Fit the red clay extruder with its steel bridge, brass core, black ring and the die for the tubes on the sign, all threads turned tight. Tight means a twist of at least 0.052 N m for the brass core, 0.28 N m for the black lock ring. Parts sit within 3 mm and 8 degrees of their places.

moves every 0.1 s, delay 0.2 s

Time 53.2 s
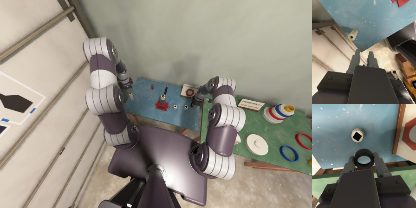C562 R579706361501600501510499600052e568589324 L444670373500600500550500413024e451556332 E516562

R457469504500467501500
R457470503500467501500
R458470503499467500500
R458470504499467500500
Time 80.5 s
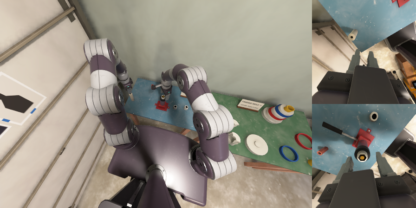C562 R517676365499600500541501409065e532571317 L444671373501600500550500413024e452557332 E516562

R548492475
R545493477
R534495482
R524496487
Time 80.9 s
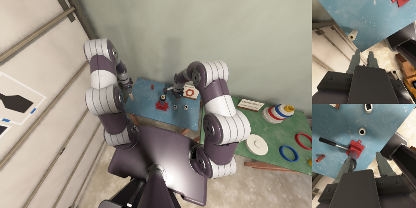C562 R538672354500600501541501409065e546560310 L444671373501600500550500413024e451557332 E516562

R512498493
R504499497
hold
hold
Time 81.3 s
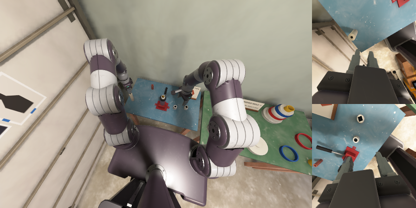C562 R547671350500600501541501409065e549558309 L444671373501600500550500413024e451557332 E516562

hold
hold
hold
hold
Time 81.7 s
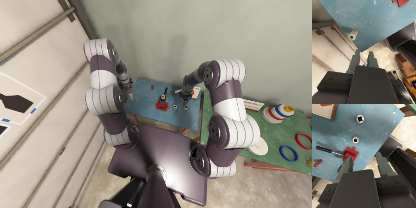C562 R547671350500600500541500409065e549558308 L444671373501600500550500413024e451557332 E516562

hold
hold
hold
hold
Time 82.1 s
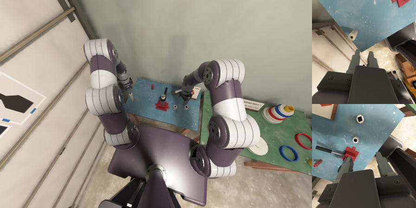C562 R547671350500600500541500409065e549558308 L444671373501600500550500413024e451557332 E516562

hold
hold
hold
hold
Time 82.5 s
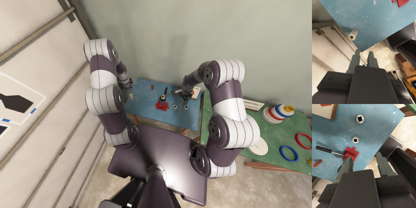C562 R547671350500600500541500409065e549558308 L444671373501600500550500413024e451557332 E516562

done
